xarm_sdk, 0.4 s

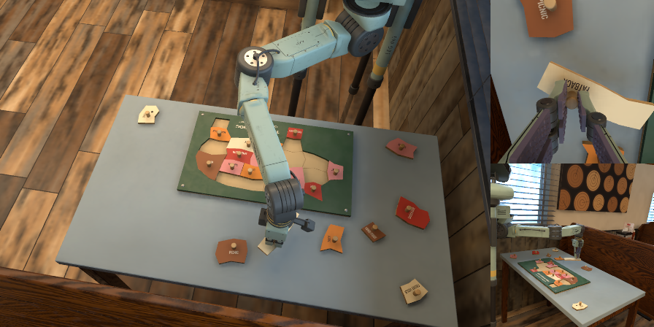R 807 -157 83, 1 -1 -100, -100 7 -1, 12. Base. Camera 1175 -182 1069, -51 -8 -86, -16 99 0
arm.set_servo_cartesian([806.9, -156.7, 82.7, -179.5, -0.3, -94.2])
arm.set_gripper_position(85)
base.move(0.0, 0.0, 0.0)

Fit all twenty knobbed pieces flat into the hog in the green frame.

arm.set_servo_cartesian([724.3, -228.1, 85.4, -180.0, -0.2, -123.3])
arm.set_gripper_position(53)
base.move(-0.1, -0.1, 0.0)
